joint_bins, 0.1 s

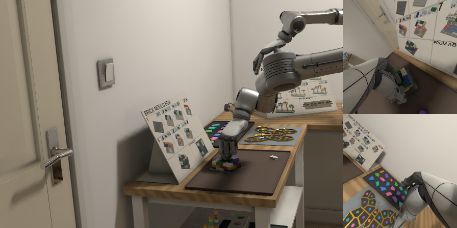R joints 35 103 -27 112 -92 58 -149, 526 -421 297, 0 0 -100, 100 0 0, 104, tips 9 -10 133, 25 112 135, 7 113 135, -11 113 131. L joints 81 24 -98 90 63 -95 154, 670 55 37, 5 -4 -100, -42 -91 1, 1, tips 18 -38 122, 19 -64 123, 7 -47 73, -11 -45 64. Torso joints 720. Camera 469 1637 528, 24 -95 -19, -97 -23 -6

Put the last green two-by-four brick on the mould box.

128 128 128 128 128 128 128 255 128 128 128 128 128 128 128 128 128 128 128 128 128 128 128 128 128 128 127 6 128 128 128 128 127 128 128 128 128 128 128 128 128
